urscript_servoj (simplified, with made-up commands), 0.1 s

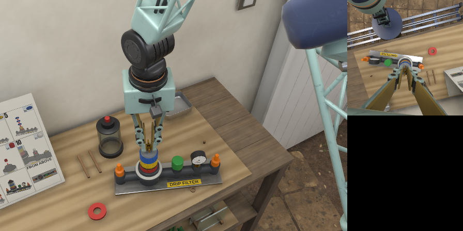R joints -16 28 130 0 22 -142, 571 154 1041, 0 0 -100, 37 93 0, 16. Torso joints 221. Base. Camera 42 434 1805, 56 -38 -73, -51 -86 5
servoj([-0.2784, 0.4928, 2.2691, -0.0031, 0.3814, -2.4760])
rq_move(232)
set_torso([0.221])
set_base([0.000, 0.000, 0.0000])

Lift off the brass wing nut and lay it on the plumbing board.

servoj([-0.2775, 0.4763, 2.2651, -0.0028, 0.4017, -2.4724])
rq_move(255)
